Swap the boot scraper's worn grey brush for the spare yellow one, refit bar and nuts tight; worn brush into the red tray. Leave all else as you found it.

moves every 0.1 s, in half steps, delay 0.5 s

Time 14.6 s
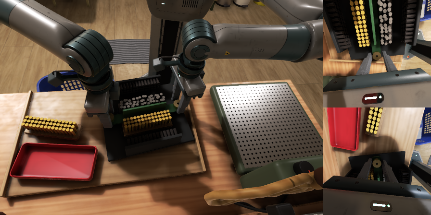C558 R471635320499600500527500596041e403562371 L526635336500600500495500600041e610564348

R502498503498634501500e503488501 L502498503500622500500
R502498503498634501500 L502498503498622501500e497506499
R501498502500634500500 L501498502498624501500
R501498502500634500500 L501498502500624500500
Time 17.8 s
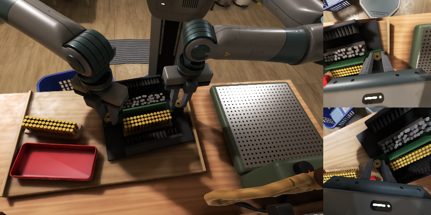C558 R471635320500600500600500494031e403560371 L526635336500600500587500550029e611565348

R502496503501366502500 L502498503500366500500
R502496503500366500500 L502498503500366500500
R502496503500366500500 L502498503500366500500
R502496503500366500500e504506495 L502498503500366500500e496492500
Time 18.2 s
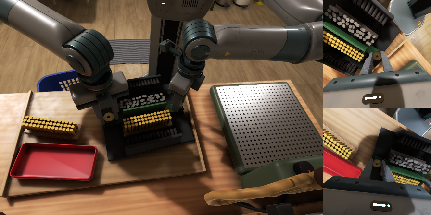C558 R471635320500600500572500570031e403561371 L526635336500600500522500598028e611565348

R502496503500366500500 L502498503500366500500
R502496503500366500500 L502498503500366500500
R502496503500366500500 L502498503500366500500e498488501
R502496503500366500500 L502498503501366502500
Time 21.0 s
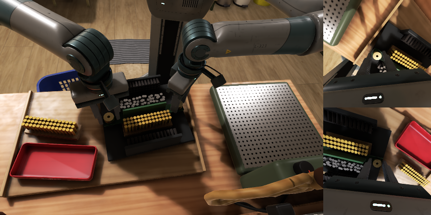C558 R471635320500600500401500489041e403565371 L526635336500600500423500437040e610558349

R501498502500634500500e503494498 L501498502500634500500e499514498
R501498502500634500500 L501498502500634500500
R502498503500634500500 L501498502498634501500
R502498503498632501500 L502498503498634501500e499514498
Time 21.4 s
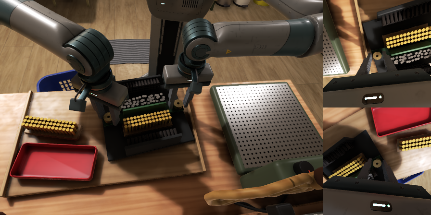C558 R471635320500600500425500566041e403564371 L526635336500600500401500514040e610560348

R502498503498632501500 L502498503498634501500
R501498502498634501500e505492497 L502498503500634500500
R501498502499634498500 L501500502500634500500
R501496502499634498500 L501498502500634500500e497506499
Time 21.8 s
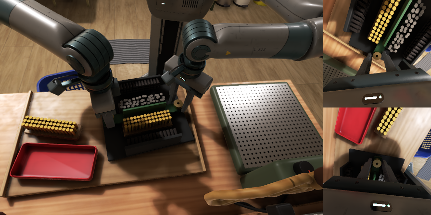C558 R471635320500600501498499600041e403563371 L526635336500600500444500583040e610563348

R501498502500634500500e504488500 L501498502498634501500
R501498502500634500500 L501498502498634501500
R503496501498634501500 L501498502498634501500
R502498503500634500500 L504500502500632500500
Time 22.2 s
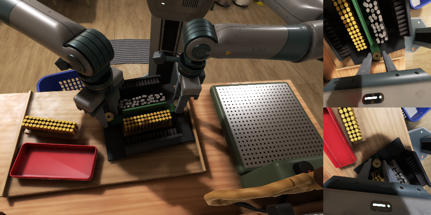C558 R471635320499600500565500576041e403561371 L526635337500600500513500599040e611565348

R502498503500634500500 L501498502500632500500e502508499
R501498502500634500500 L501498502500634500500
R501498502500634500500 L501498502498634501500
R502498503500634500500 L502500503498634501500
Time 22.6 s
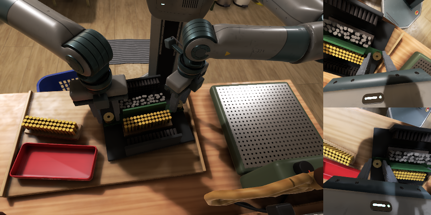C558 R471635320500600500600500504041e403559371 L526635336500600500582500557040e611566348

R502498503500630500500e508488497 L502498503498630501500
R502496503500612500500 L501498502500614500500e497504499
R501496502501588502500 L501498502500590500500
R501498502500554500500 L501498502500554500500
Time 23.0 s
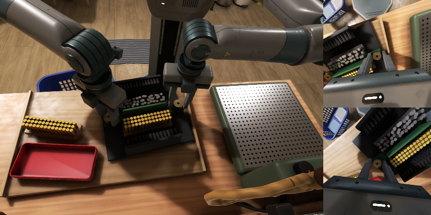C558 R471635320500600500562500422041e403558371 L526635336500600500595500469040e610567348

hold
hold
R502498503500502500460 L501498502500500500460
L501498502500500500500
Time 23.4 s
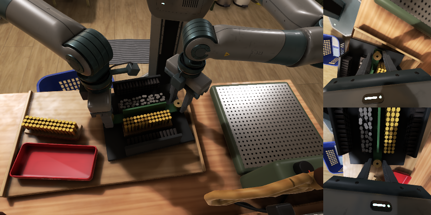C558 R471635320500600500502500400041e404555372 L526635336500600500556500417040e611568348

hold
L502498503
R502496503501494502500 L502498503500494500500
R502496503501466502500 L502498503500468500500
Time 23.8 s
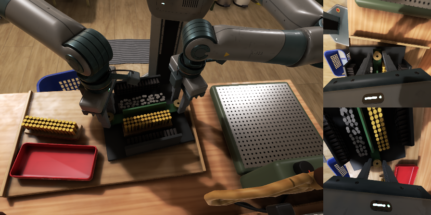C558 R471635320500600500485500401038e404555372 L526635336500600500541500409040e610568348

R502496503501434502500 L502496503500436500500
R502496503500402500500 L502496503500402500500
R502496503500382500500 L502496503500382500500e503494501
R502496503500370500500 L502496503500370500500
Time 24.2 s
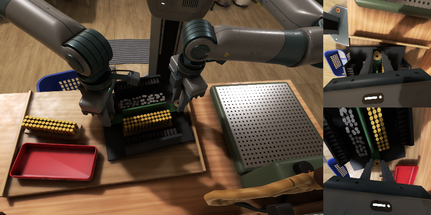C558 R471635320500600500484500401031e404555372 L526635336500600500541500409028e610568348

R502496503500368500500 L502496503500368500500
R502496503500366500500e504510495 L502496503500366500500e498492501
R502496503500366500500 L502496503500366500500
R502496503500366500500 L502496503500366500500
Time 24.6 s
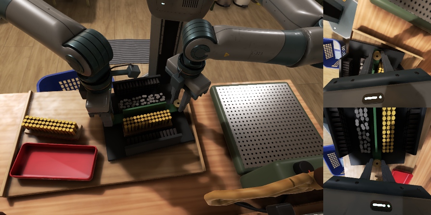C558 R471635320500600500527500404031e404557371 L526635336500600500575500434028e611568348

R502496503500366500500 L502496503500366500500e500494500
R502496503500366500500 L502496503500366500500
R502496503500366500500 L502496503500366500500
R502496503500366500500e505508497 L502496503500366500500e497490499
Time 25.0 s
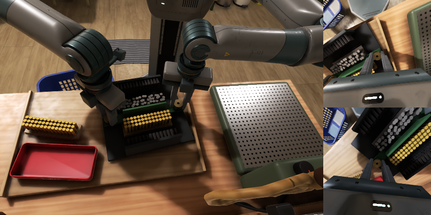C558 R471635320500600500593500464031e403559371 L526635336500600500598500521028e611566348

R502496503500366500500 L502496503500366500500
R502496503500366500500 L502496503500366500500
R502496503500366500500 L502496503500366500500e498490501
R500496504500366500500 L502496503500366500500
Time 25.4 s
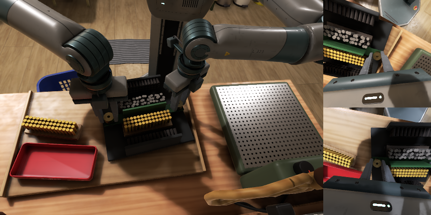C558 R471635320500600500589500545031e403561371 L526635336500600500551500586028e611565348

R502496503500366500500e506508494 L502496503500366500500
R502496503500368500500 L502496503500366500500
R501496502500368500500 L502496503500366500500
R501496502500366500500e503504498 L502496503500366500500
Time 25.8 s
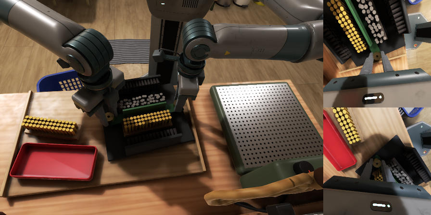C558 R471635320500600500537500593031e403562371 L526635336500600500481500598028e610563348

R501496502500366500500 L502496503500366500500e498490501
R501496502500366500500 L502496503500366500500
R501496502500366500500 L502496503500366500500e498486501
R501496502500366500500 L502496503500366500500
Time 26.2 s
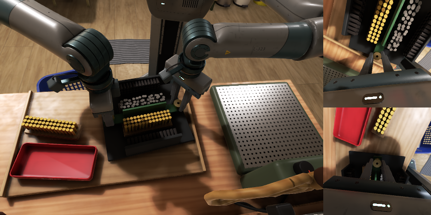C558 R471635320500600500457500590031e403564371 L526635336500600500414500552028e610561348

R501496502500370500500 L502496503500370500500e497484502
R501496502500386500500 L502496503500388500500
R501496502500410500500 L502496503500412500500
R501496502500446500500 L502496503500446500500
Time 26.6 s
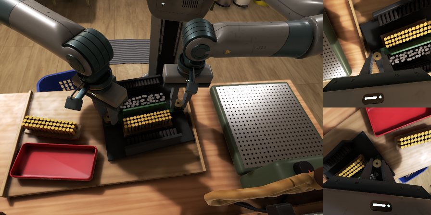C558 R471635320500600500402500519031e403564371 L526635336500600500408500462028e610559349

hold
L502496503500492500500
R502496503500498500500
hold
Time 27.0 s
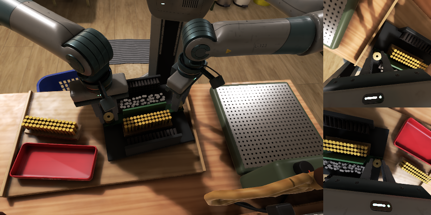C558 R471635320500600500411500455031e403565371 L526635336500600500450500414028e610556349

hold
R502496503500500500510 L502496503500500500512
hold
hold
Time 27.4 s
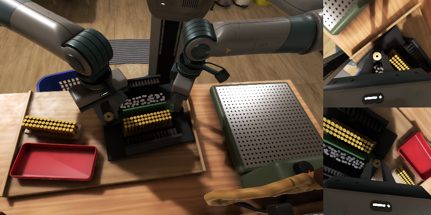C558 R471635320500600500420500441031e403566371 L526635336500600500465500406028e610556349

hold
R503500501500506500500 L501500502500506500500
R503500501500534500500 L501500502500532500500
R501498502500566500500 L501498502500566500500
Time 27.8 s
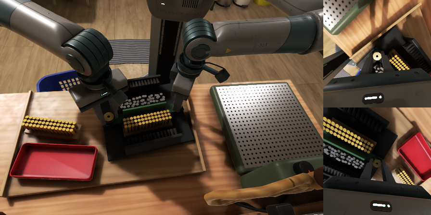C558 R471635320500600500420500440041e403566371 L526635336500600500465500406040e610556349

R501498502500598500500e505492497 L501498502500598500500e503514498
R501496502500618500500 L501498502500618500500
R501496502498628501500 L502498503500628500500
R502496503498632501500 L502500503500634500500e502512499
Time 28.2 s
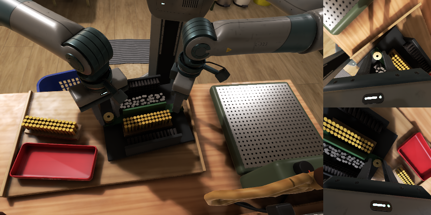C558 R471635320500600500418500442041e403566371 L526635336500600500463500407040e610556349

R502498503500634500500 L504498502500634500500
R502498503500634500500e505494497 L501498502500634500500
R501498502500634500500 L501498502500634500500
R501498502500634500500 L501498502500634500500
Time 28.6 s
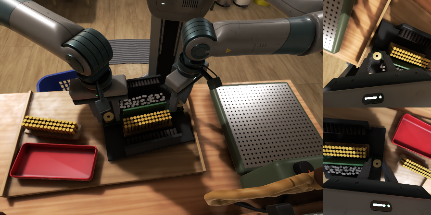C558 R471634320500600500400500510041e403564371 L526635336500600500412500453040e610559349

R501498502500634500500e505496497 L502500503500634500500
R502498503500634500500 L501498502500634500500
R504498502500634500500 L501498502500634500500e502512499
R504498502498634501500 L501498502500634500500
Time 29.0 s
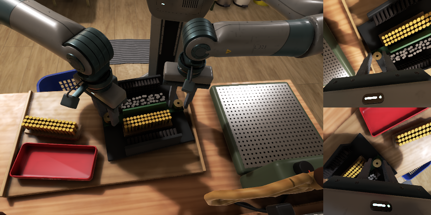C558 R471634320500600500440500580041e403563371 L526635336500600500406500534040e610560348

R501496502498634501500e505492497 L502498503500634500500
R501496502498634501500 L502498503500634500500
R501498502499634498500e501486502 L501498502498634501500
R502498503499634498500 L501498502498634501500e500506500
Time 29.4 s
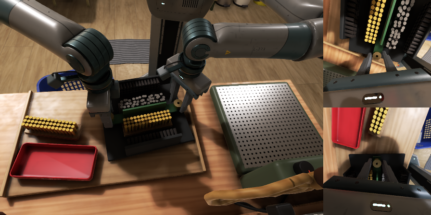C558 R471635320500600501518499598041e403562371 L526635336500600500462500592040e610563348

R501498502500634500500 L501498502500634500500
R501496502500634500500 L501498502500632500500
R501498502500634500500 L501498502500632500500
R502498503498634501500 L503498501500634500500e504510500
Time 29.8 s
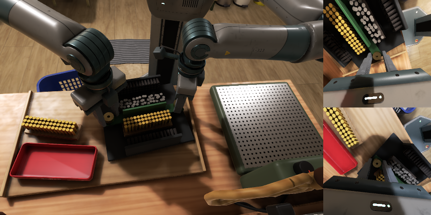C558 R471634320500600500579500561041e403560371 L526635336500600500533500594040e610565348

R502498503498632501500 L502498503500634500500
R502498503500632500500 L502500503500634500500
R501498502500634500500 L502500503501634502500
R501498502500632500500e510488496 L501498502501630502500e502506499
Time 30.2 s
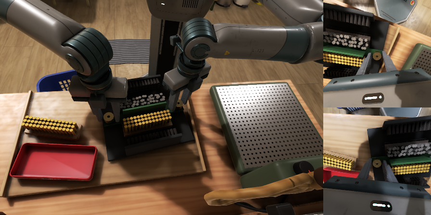C558 R471634320500600500596500472041e403559371 L526635336500600500595500530040e610566348

R503498501500614500500 L503498501498612501500
R502496503500588500500 L501498502498590501500
R502496503500554500500 L502498503500554500500
L501498502500526500500
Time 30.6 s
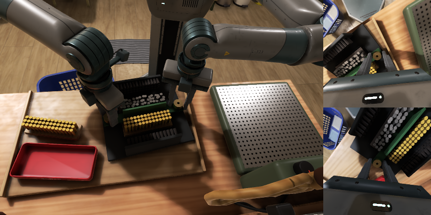C558 R471635320500600500554500416041e403557371 L526635337500600500591500459040e610568348

hold
R501498502500500500460 L501498502500502500460
hold
hold
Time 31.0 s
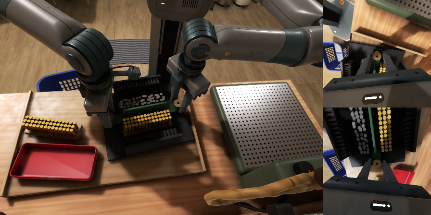C558 R471634320500600500488500401041e404555372 L526635336500600500544500410040e611568348

hold
R502498503500496500500 L502498503500494500500
R502498503500470500500 L502498503500468500500
R502498503500438500500 L502498503500438500500
